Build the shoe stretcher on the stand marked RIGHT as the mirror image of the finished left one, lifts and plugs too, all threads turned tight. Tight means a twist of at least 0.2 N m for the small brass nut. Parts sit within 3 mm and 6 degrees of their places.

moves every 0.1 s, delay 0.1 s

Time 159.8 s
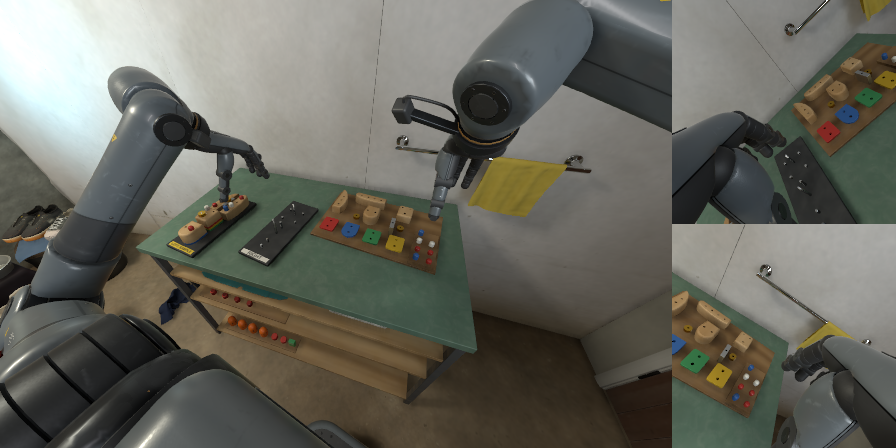C542 R546554329500600500549500587096t517487622i529606624m506607625r482607621e603523252 L448567360501600500450501413096t517513622i529394623m506393625r482393621e393580288 E529542

R500481500e500480500 L500480500e500480500
R500483500e501481500 L500483500e500481498
R500489500e501485500 L500489500e500486496
hold
hold
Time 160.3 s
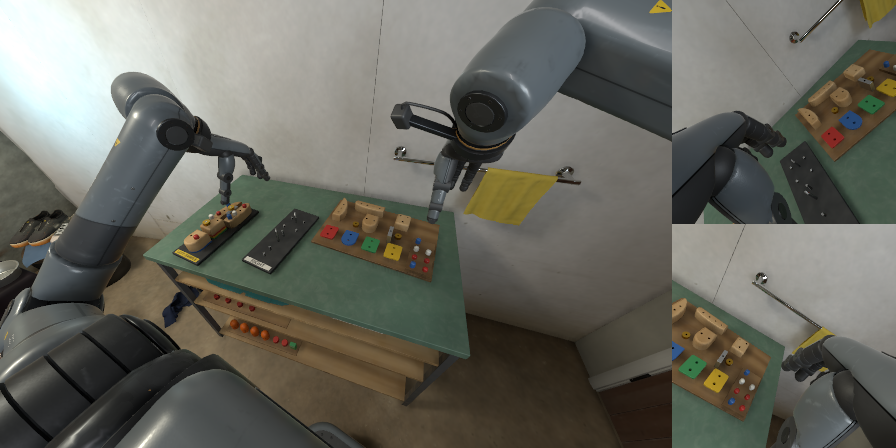C542 R546556329500600500549500587096t517487622i529606624m506607625r482607621e603524253 L448569360501600500450501413096t517513622i529394623m506393625r482393621e393581287 E529542

hold
hold
hold
L500499499 B500500501
B500500505
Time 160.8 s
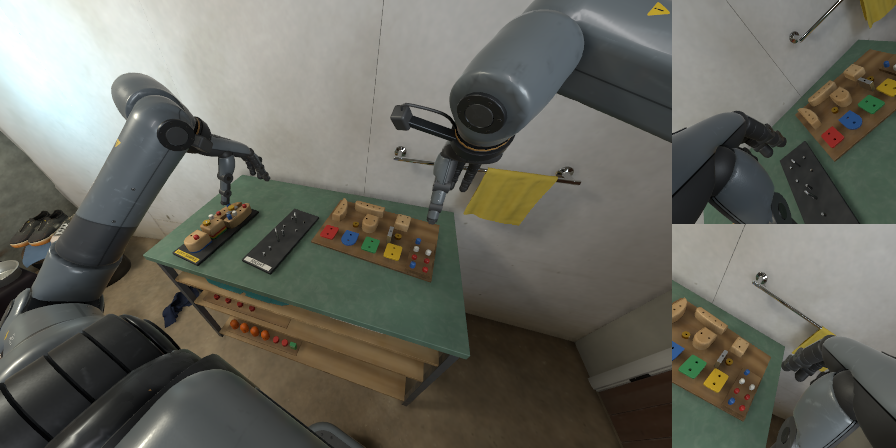C542 R546556329500600500549500587096t517487622i529606624m506607625r482607621e603524252 L448569360501600500450501413096t517513622i529394623m506393625r482393621e393581287 E529542

B500500513
L500500500 B500500522
L499500500 B500500530
B500500536
B500500543
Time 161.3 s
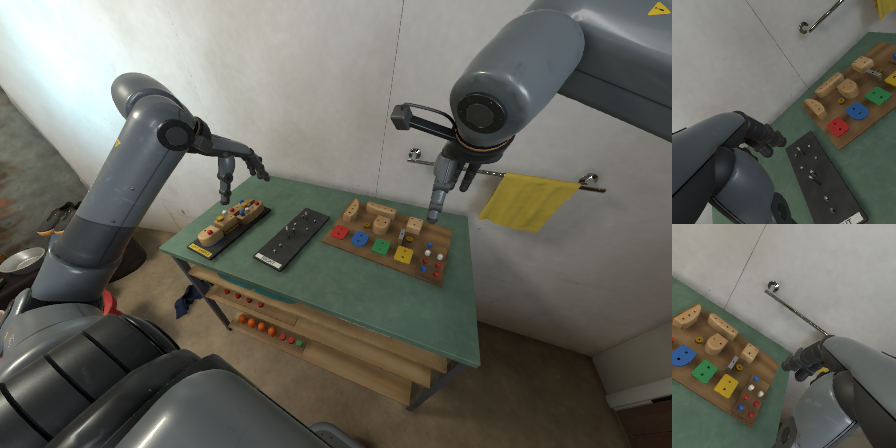C542 R546556329500600500549500587096t517487622i529606624m506607625r482607621e603524252 L448569360501600500450501413096t517513622i529394623m506393625r482393621e392581287 E529542

R499499500 L499500499 B500500549
B500500555
B500500560
B500500565
L499500500 B500500570
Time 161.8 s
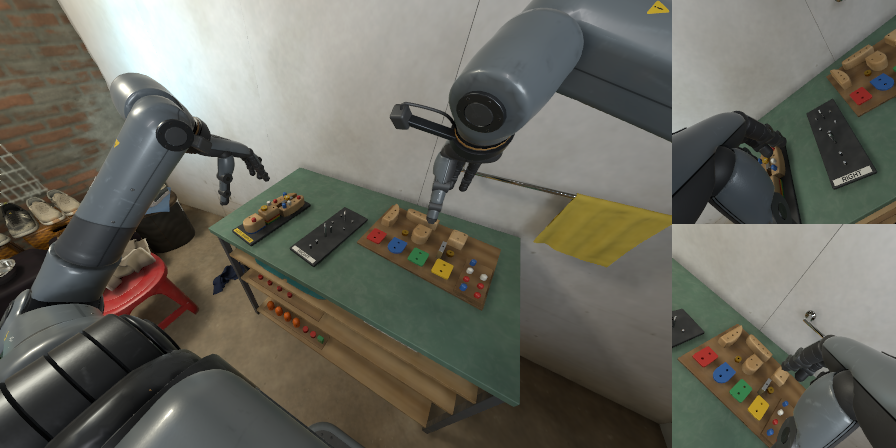C542 R546556329500600500549500587096t517487622i529606623m506607625r482607621e603524252 L448569360501600500450501413096t517513622i529394623m506393625r482393621e392581287 E529542

B500500575
R499500500 L499499499 B500500579
B500500582
B500500583
B500500585
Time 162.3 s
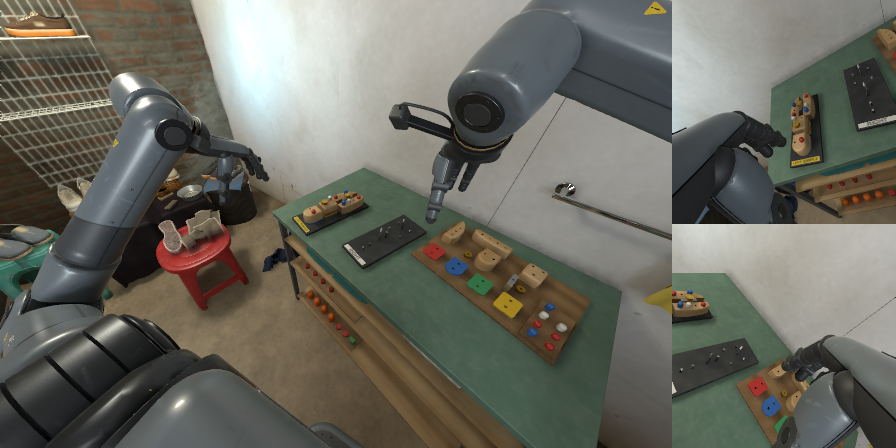C542 R545556329500600500549500587096t517487622i529606623m506607625r482607621e603524253 L448569360501600500450501413096t517513622i529394623m506393625r482393621e393581287 E529542

B500500586
B500500587
B500500586
B500500584
B500500582
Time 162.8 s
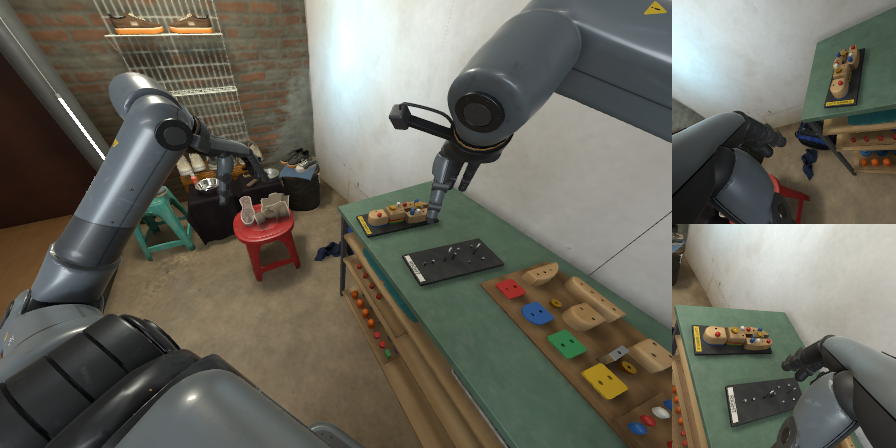C542 R545556329500600500549500587096t517487622i529606623m506607625r482607621e603524253 L448569360501600500450501413096t517513622i529394623m506393625r482393621e393581287 E529542

B500500580
B500500577
B500500572
B500500568
B500500563
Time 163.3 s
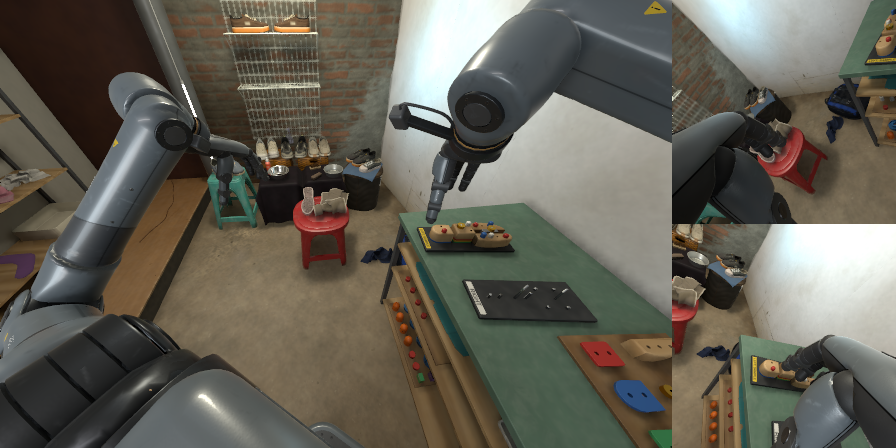C542 R545556329500600500549500587096t517487622i529606623m506607625r482607621e603524253 L448569360501600500450501413096t517513622i529394623m506393625r482393621e393581287 E529542

R501500499 L501500500 B500500557
B500500551
B500500545
B500500538
R501500499 L501499500 B500500530
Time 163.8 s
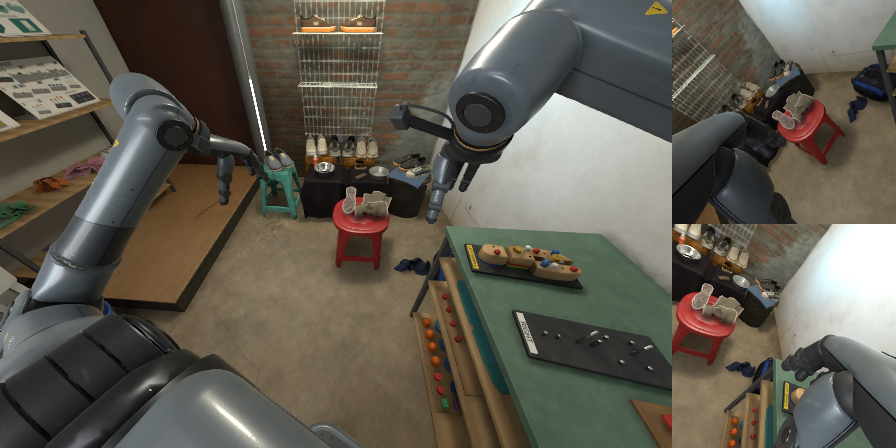C542 R545556329500600500549500587096t517487622i529606623m506607625r482607621e603524253 L448569360501600500450501413096t517513622i529394623m506393625r482393621e393581287 E529542

B500500523
B500500516
R502500499 L502500500 B500500509
B502500503
B510500500
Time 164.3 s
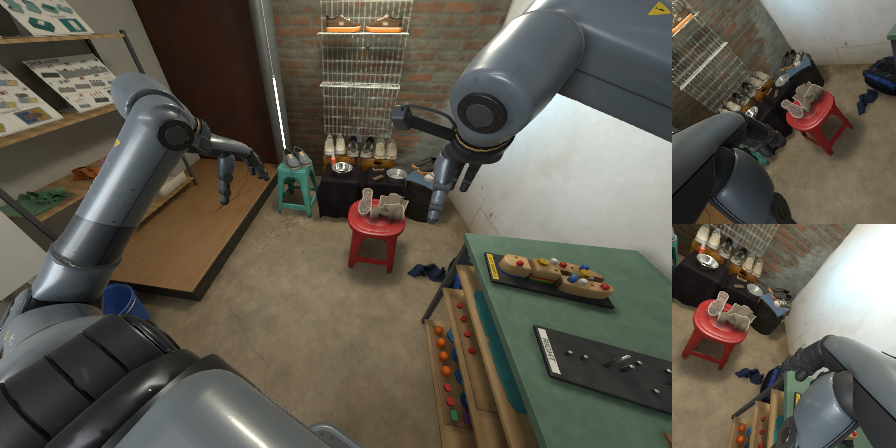C542 R546556328500600500549500587096t517487622i529606624m506607625r482607621e604524252 L448569360501600500450501413096t517513622i529394623m506393625r482393621e393581287 E529542

B521500499
B532500499
B541500499
B550500499
R501500502 B558500500
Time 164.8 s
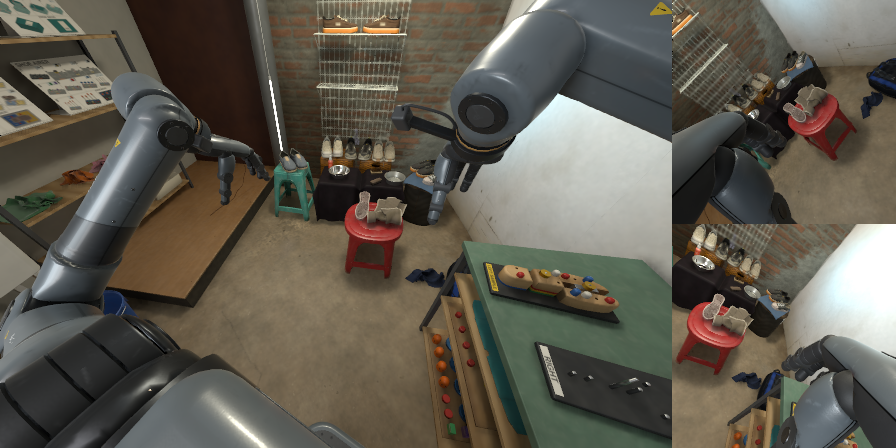C542 R546556328500600500549500587096t517487622i529606624m506607625r482607621e604524252 L448569360501600501450501413096t517513622i529394623m506393625r482393621e393581287 E529542

B563500500
B566500500
B568500500
B569500500
B566500500
